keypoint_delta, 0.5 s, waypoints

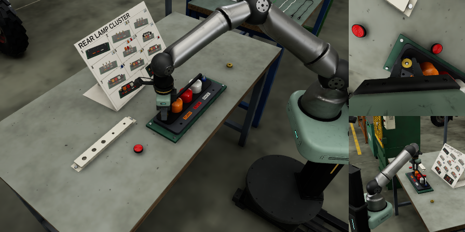R -33 750 724, 0 100 0, 1 0 100, 27. Base. Camera 810, 0 73 69, 100 -1 0

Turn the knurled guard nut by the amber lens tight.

R500500500468500530532500470 B500500500
